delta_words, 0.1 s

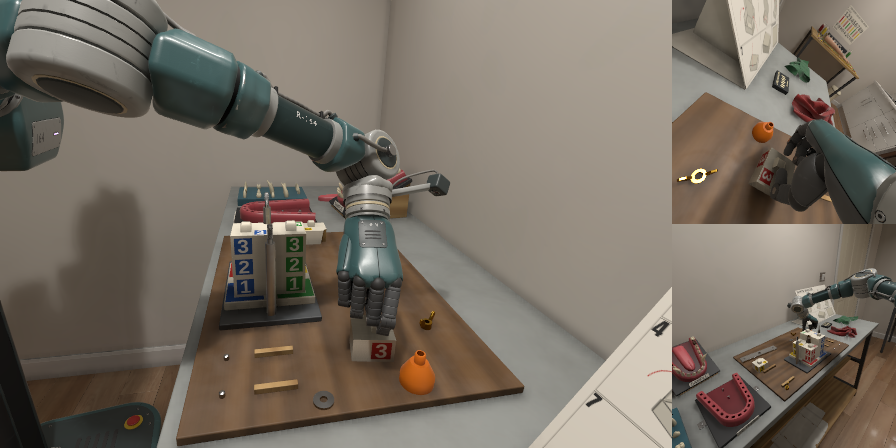R 66 273 384, 0 100 0, 4 0 -100, 11, tips 17 29 107, 18 65 108, 6 44 74, -10 41 66, -22 39 60. Camera 1151, 2 34 94, 100 -5 0

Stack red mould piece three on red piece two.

R down 10 away 1 close 5t500503500i500494500m500500500l500500500
